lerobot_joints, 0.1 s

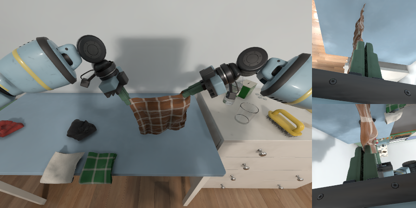R joints 112 47 -76 93 124 -60 -49, 557 -112 1086, 8 81 -58, -100 6 -5, 2. L joints 119 34 -80 89 103 -83 -36, 554 110 1050, 4 -35 -93, 100 -2 5, 2. Torso joints 423. Base. Head 0 40. Camera 191 0 1340, 77 0 -64, 0 -100 0
{"right_j1.pos": 111.5, "right_j2.pos": 46.7, "right_j3.pos": -76.3, "right_j4.pos": 92.7, "right_j5.pos": 124.5, "right_j6.pos": -59.8, "right_j7.pos": -49.2, "right_grip.pos": 2, "left_j1.pos": 118.9, "left_j2.pos": 34.1, "left_j3.pos": -80.4, "left_j4.pos": 88.9, "left_j5.pos": 102.8, "left_j6.pos": -83.3, "left_j7.pos": -35.6, "left_grip.pos": 2, "t1.pos": 422.5, "forward.pos": 0.0, "left.pos": 0.0, "turn_left.pos": 0.0, "pan.pos": 0.0, "tilt.pos": 40.0}

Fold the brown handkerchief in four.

{"right_j1.pos": 107.7, "right_j2.pos": 48.1, "right_j3.pos": -74.8, "right_j4.pos": 93.7, "right_j5.pos": 125.8, "right_j6.pos": -56.6, "right_j7.pos": -52.4, "right_grip.pos": 0, "left_j1.pos": 124.9, "left_j2.pos": 30.4, "left_j3.pos": -84.2, "left_j4.pos": 86.9, "left_j5.pos": 101.0, "left_j6.pos": -88.1, "left_j7.pos": -32.0, "left_grip.pos": 0, "t1.pos": 420.3, "forward.pos": -0.1, "left.pos": 0.0, "turn_left.pos": 0.0, "pan.pos": 0.0, "tilt.pos": 40.0}
